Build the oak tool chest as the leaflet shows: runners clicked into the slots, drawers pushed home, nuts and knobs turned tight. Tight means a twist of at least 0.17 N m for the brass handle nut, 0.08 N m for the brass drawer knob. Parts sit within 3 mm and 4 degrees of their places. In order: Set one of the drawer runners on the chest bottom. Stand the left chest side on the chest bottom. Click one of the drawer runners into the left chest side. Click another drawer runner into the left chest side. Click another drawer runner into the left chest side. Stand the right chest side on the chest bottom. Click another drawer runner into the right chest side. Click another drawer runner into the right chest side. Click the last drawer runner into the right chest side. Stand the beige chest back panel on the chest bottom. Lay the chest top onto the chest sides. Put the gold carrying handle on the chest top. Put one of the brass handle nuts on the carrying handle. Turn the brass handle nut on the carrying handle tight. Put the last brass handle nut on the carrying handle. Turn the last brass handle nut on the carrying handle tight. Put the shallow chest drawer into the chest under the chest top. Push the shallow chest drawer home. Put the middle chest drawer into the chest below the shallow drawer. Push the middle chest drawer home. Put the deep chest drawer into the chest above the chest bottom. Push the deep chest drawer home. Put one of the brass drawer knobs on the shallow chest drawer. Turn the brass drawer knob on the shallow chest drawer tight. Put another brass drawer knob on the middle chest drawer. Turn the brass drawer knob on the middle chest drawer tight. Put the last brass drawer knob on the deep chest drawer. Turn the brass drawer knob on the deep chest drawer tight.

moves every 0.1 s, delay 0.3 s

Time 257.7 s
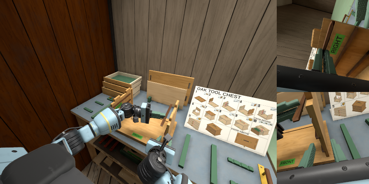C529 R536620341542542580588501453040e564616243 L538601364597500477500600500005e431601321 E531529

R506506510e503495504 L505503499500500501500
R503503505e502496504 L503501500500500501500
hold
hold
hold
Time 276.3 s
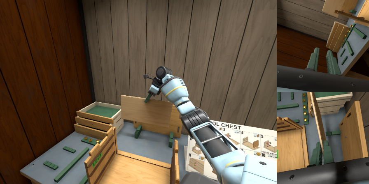C518 R511570414455588515522495597006e562567348 L402598275517489598509599509020e405608145 E458518

R454484481503496503500e476497500
R453489481503496502500e475499499
R452491481503496502500
R452494481503495502500
R452495481503495503500
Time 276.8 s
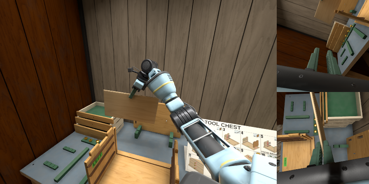C518 R486560404451586516515491598006e550563349 L402598275517489598509599509020e405608145 E458518

R452494481503496503500
R454492481504496502500
R461491484504496502500
R472492489503497502500
R486494495501498501500
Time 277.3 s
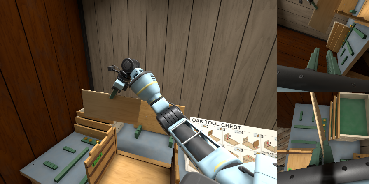C518 R460557393446583516508486599006e535562347 L402598275517490598509599509020e405608145 E458518

hold
R501499500
hold
hold
hold
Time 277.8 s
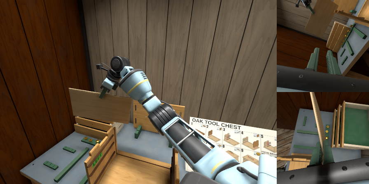C518 R450554389444581517504482598006e527560345 L402598275517489598509599509020e405608145 E458518

B497498497
B489492489
B478485478
B468478468
B461473461
R504498499501500501500 B457471458
B458472459
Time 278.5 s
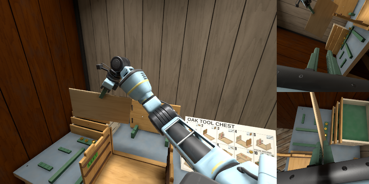C518 R451555389445582517504483598006e529560344 L403599275517490598510599509020e407608145 E458518

B464476464
B472481472
B483488482
B493495493
hold
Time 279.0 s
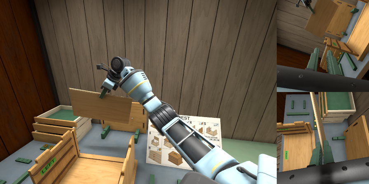C518 R450554389444581517504482598006e526560345 L402598275517489598509599509020e404608145 E458518

hold
hold
hold
hold
hold
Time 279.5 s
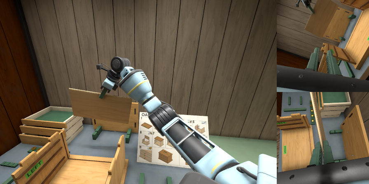C518 R450554389444581517504482598006e528560345 L402598275517490598510599509020e406608145 E458518

hold
R496497488500503498500
R493494474499505496500
R486491463496505494500
R479489460492504493500e481480493
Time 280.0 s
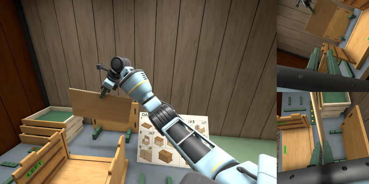C518 R450554389444581517504482598006e527560345 L402598275517490598509599509020e405608145 E458518

R473488467488501494500e479466491
R474491479487498495500e476465487
R484504491492498497500
R495517497497499499500
R500515501
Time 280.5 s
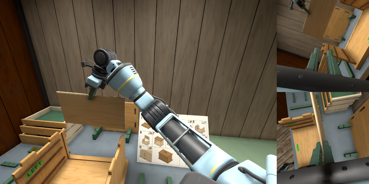C518 R442550372455589511510492599006e519552342 L402598275517489598509599509020e405608145 E458518

hold
hold
R500499499
hold
hold
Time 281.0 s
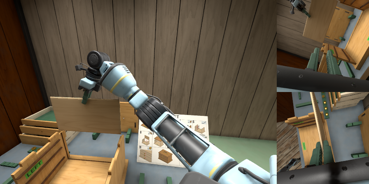C518 R437554370458590503508500600006e515551339 L402598275517490598509599509020e405608145 E458518

R500504501499500496500
R498509501499500493500
R496510500500500495500
R496510500
R495507500
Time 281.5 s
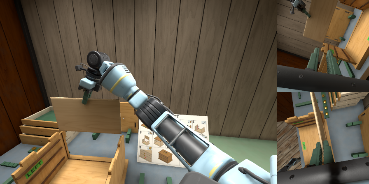C518 R437555370460592503508500600006e514550339 L402598275517490598509599509020e405608145 E458518

R494502501
R497501500500500502500
R501504499500500503500
R505507500500500504500
R507507500500500504500
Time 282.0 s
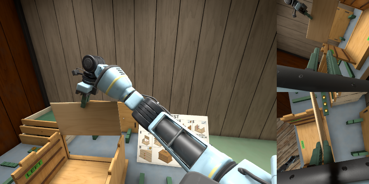C518 R435559370464593503508500600006e511550337 L402598275517490598509599509020e405608145 E458518

R507506500
R505505499
R503506499
R502509500
R502511500
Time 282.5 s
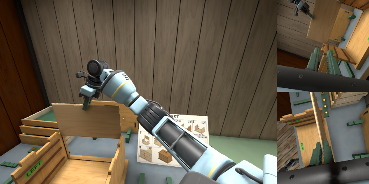C518 R437563370459591503508500600006e516557340 L402598275517490598509599509020e405608145 E458518

R502513500
R501515499
R500516499
R500517500
R501516500
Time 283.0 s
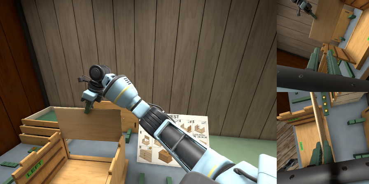C518 R438568370459591503508500600006e518561341 L402598275517490598509599509020e405608145 E458518

R501509500
R500502500
R500499500
hold
R501501500
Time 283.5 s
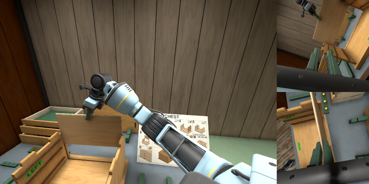C518 R438577370459591503508500600006e520567341 L402598275517490598509599509020e405608145 E458518

R501507500
R500514500
R500522500
R501526500
R501529500
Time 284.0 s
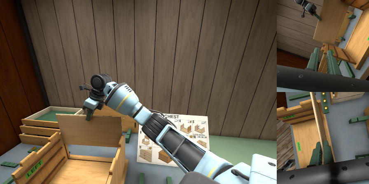C518 R438578370459591503508500600006e521568341 L402598275517489598509599509020e405608145 E458518

R501529500
R501529500500500500500
R501527500
R501523499
R501517499
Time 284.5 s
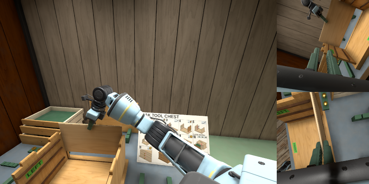C518 R438593370459591503508500600006e524577341 L402598275517490598509599509020e405608145 E458518

R501509500
hold
hold
hold
hold
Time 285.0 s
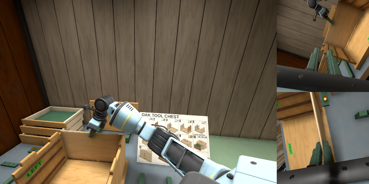C518 R438604370458591503508500600006e526584340 L402598275517490598509599509020e405608145 E458518

R501500500
R501503500
R501505500
R501505500
R501505500
R501506499
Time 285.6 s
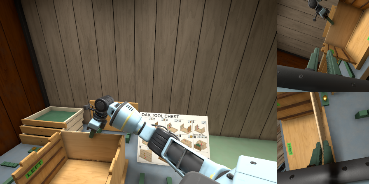C518 R438604370458591503508500600006e527584340 L402598275517489598509599509020e405608145 E458518

R501506499
R501505500
R501506500
R502508500
R501499500
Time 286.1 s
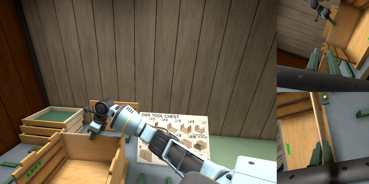C518 R438607370458591503508500600006e527586339 L402598275517489598509599509020e405608145 E458518

hold
hold
hold
hold
R501499500500500500520
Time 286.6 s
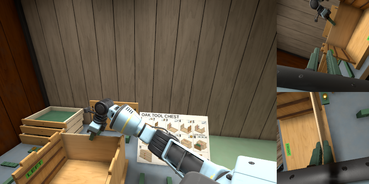C518 R438608370458591503508500600006e527586339 L402599275517490598510599509020e405608145 E458518

hold
hold
R500500500 L500500500
hold
hold
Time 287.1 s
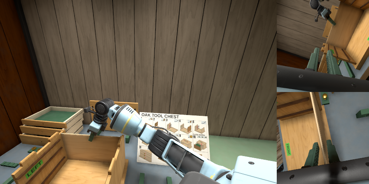C518 R438607370458591503508500600026e527586339 L402598275517489598509599509020e405608145 E458518

hold
R502487500
R505473499
R508465499498502504500
R512466498496504508503
R523475499495507511500
R535484499493508513500
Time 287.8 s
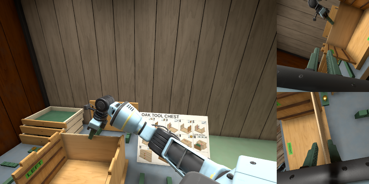C518 R439602370458591503508500600026e527583340 L402598275517489598509599509020e405608145 E458518

R545491500493508513500
R550495500494508512500
R552499499495507511500
R553501500495506509503
R553503501495506508500
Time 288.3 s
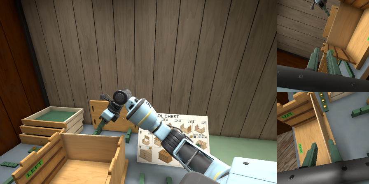C518 R454590369441581501519513597029e544589342 L402598275517490598509599509020e405608145 E458518

R553503502496506507500
R553503503497506506500
R553501504497506505500
R553499505498506504500
R553497507499506502503
